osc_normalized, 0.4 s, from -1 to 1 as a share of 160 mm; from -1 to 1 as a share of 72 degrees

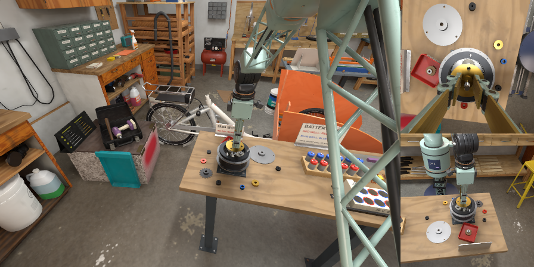R 761 322 168, 0 0 -100, -99 -16 1, 29. Base. Camera 61 241 732, 74 29 -60, 36 -93 0

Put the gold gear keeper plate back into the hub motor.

[0.001, 0.001, -0.181, 0.000, 0.000, 0.000, 1.00, 0.000, 0.000, 0.000]
